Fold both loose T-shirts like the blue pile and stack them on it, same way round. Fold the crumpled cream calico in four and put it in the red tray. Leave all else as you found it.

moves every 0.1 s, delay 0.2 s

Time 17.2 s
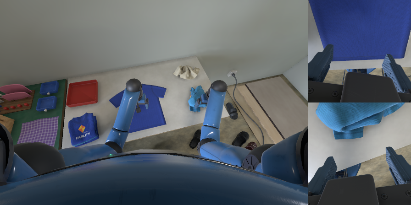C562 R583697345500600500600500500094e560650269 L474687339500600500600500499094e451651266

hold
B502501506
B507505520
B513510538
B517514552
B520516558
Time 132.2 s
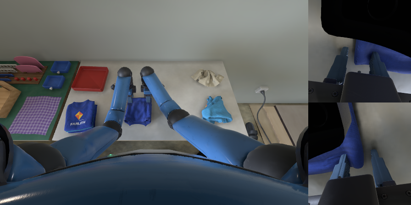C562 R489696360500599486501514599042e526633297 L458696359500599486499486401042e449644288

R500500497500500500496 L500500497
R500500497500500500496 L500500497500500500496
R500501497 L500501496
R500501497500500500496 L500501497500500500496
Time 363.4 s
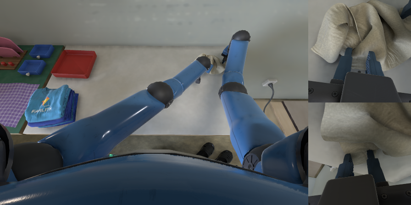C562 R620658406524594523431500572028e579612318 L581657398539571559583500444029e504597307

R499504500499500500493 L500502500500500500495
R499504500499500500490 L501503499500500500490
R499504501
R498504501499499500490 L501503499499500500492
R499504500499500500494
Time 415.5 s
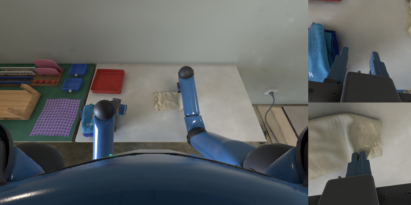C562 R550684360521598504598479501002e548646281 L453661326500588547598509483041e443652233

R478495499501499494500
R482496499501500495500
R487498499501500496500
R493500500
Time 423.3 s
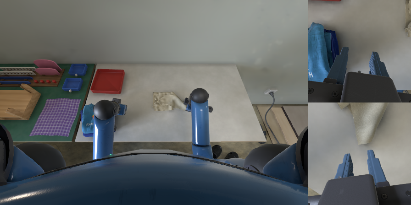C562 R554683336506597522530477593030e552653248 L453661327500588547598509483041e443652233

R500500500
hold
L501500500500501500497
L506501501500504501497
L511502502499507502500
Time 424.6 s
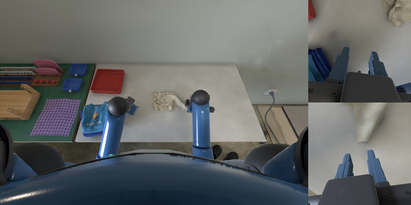C562 R555684335506597523526476594030e553653246 L469665330507590543584518449038e442653240

L525509506499517505500
L524509507499517504500
L524508507499517504500
L525509506499517505500
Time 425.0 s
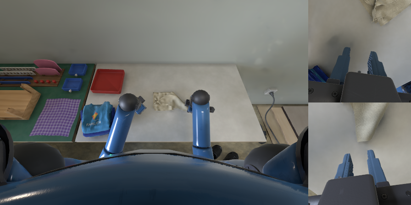C562 R555684335506597523526476594030e553653246 L480669333511592539566523428035e445653247

L525510507500517505500
L525510508500517504500
L524510508500517504497
L524510508501517504500
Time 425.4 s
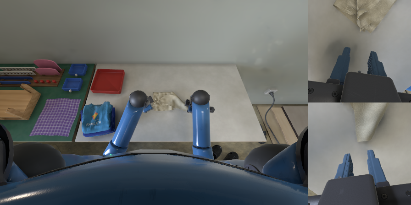C562 R555684335506597523526476594030e553653246 L491673337513593535543526414035e448653253

L525511508501517504500
L524512508500517504500
L524512508500517504500
L524512508501517504500
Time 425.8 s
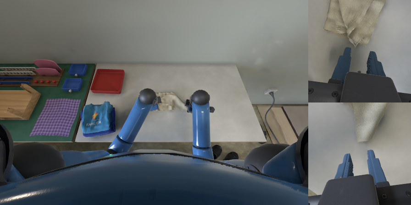C562 R555684335506597523526476594030e553653246 L502678340516594531517529406032e453652259

L524512508501518504500
L523512508501517504497
L519510507501513503500
L513507505500509502500
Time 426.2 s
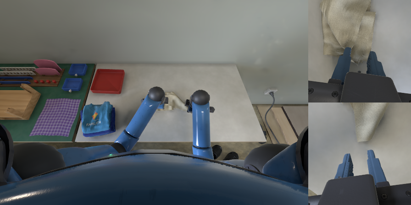C562 R555684335506597523526476594030e553653246 L513684344517595527489529405032e458650265

L506503502500505501500
L502500501
hold
hold
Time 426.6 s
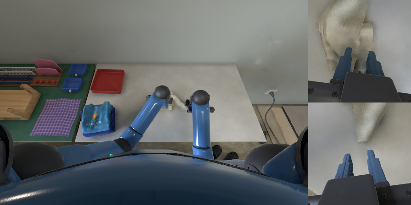C562 R555684335506597523526476594030e552653246 L519687346518595525474529408029e462649269

hold
hold
R500503503499500502500 L502501502498500500500
R499506506498500504496 L504502505495499499497
R498509509496499507500 L506504508492499499500
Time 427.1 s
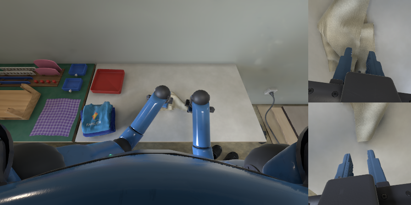C562 R555684336506597523526476594030e553653246 L519687346518595525474529408029e462649269

R497512510495499509493 L507506510490499499500
R497514510495499509500 L507508509489498499500
R497514509495499509500 L507509507489498499497
R497514507495499509500 L506510505489499499500
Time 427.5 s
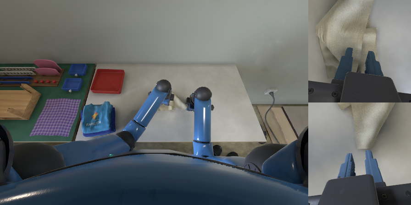C562 R554689339495598517527485595023e553653252 L522690350519597513476517404026e466646276

R497515505495499508497 L505510504490499499500
R497515504496500506500 L504512504493499499500
R497516504498500503500 L503514504496499499500
R498516503 L502516502
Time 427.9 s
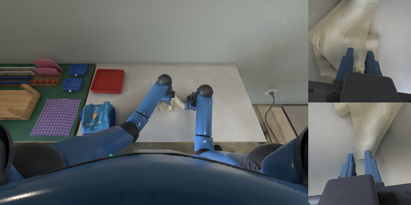C562 R553695342482598509527496596020e554653258 L524695352520598497478502402024e470641285

R498515501 L501516501
R499513500 L500513500
R500510499 L500509500
L500505500
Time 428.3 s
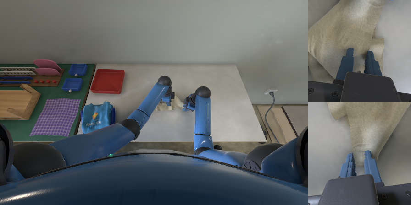C562 R552702344481598508527497596020e554652260 L525701353521598495479500402024e471639288

hold
R500502500
hold
L500500500
L500497500
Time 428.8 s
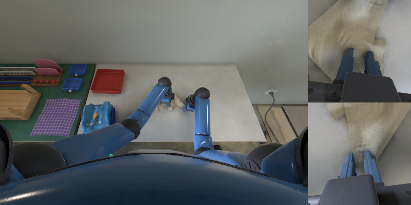C562 R552704344481598508527497596020e554652260 L525703354521598496479500402024e471639289

L500494501
L501495503500501500500
L502497504
L501500504
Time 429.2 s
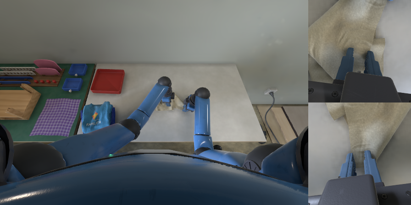C562 R552704344481598508527497596020e554652260 L525702354521598495479500402024e471639289

L501502503
L500505501
L500507500
L500505500
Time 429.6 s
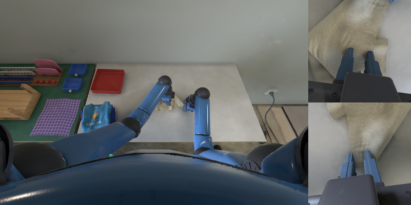C562 R552704344481598508527497596020e554652260 L526702355520598495478500402024e472638290

hold
hold
R500503501500500500495 L500503501500500500494
R501504501 L500504502
R501504502500500500494 L500504503
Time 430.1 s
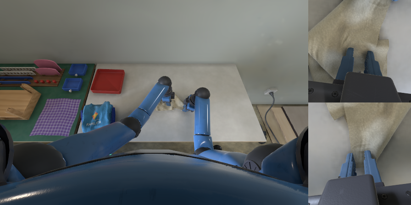C562 R552704344481598508527497596020e554652260 L526703355521598495478500402024e472638290

R501504503 L501504503
R501504504500500500495 L501504503500500500504
L500504503500500501504
R501504502500500500497 L500504503500500500504
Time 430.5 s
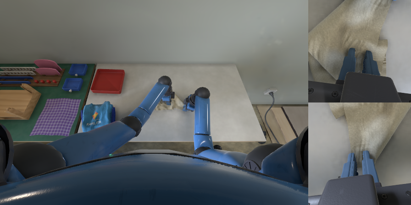C562 R552704345481598508527497596014e555652261 L526703356521598495478500402018e473637292

R501504503 L501503503500500500504
R501504503500500500497 L501503503
R501504503 L501504503500500500504
hold
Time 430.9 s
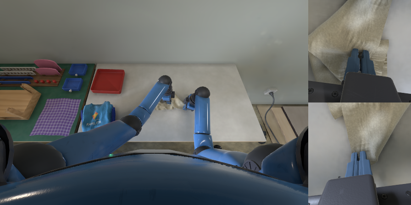C562 R553704346481598508527497596003e555652262 L526703357520598496478500402007e473636293

L500503501500500500504
hold
hold
hold
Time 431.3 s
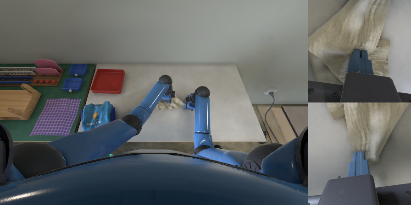C562 R553704346481598508527497596000e555652262 L527703358520598496478500402002e473636293

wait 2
R501498501499502501500
R502492500497505501510
R502488501497509501506
R501488501497513501508
R501491501498515500500
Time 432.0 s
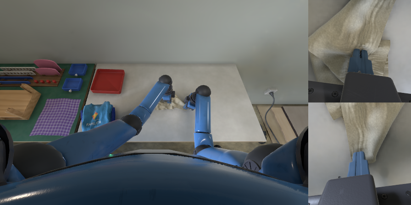C562 R553702345480598507532500595000e555652262 L526703357520598496478500402002e473636292

R501495501499517499510
R500497502499518499500
R500497502499518499505
R500498502499518498500
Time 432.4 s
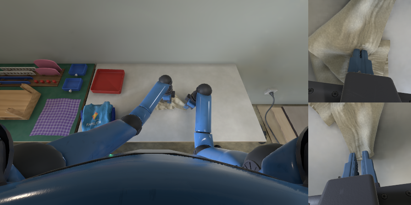C562 R553698346483598509554502584011e555652262 L526703357520598496478500402002e473636293

R500498502500517498505
R500499502500517499500
R501500501499518499500
R501500501499518499500
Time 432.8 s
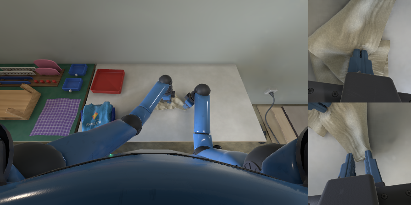C562 R553697347488598512574501567021e554652261 L526703357520598496478500402002e473636293

R500500502500518499500
R500501502500518499500
R500502502500517500503
R499503502501517500500
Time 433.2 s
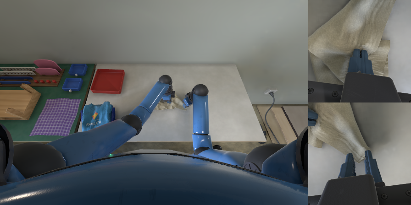C562 R554697347493599514590500544021e553652260 L526703357520598496478500402002e473636293

R499504501501518500500
R499505501501518500500
R500507502500517500500
R500509501500515500500
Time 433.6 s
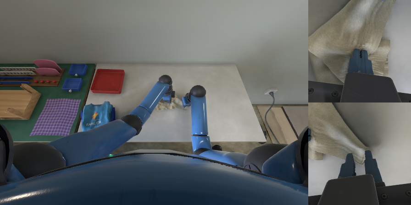C562 R553698348497599516598500521021e553653259 L526703357520598496478500402002e473636293

R500511501500513500500
R500512500
R500511500500502500500
R500507500
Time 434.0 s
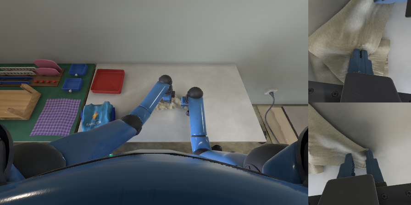C562 R553703348501599517600500496024e553653259 L526703357520598496478500402002e473636293

R500505500
hold
hold
R500502500
R500499500
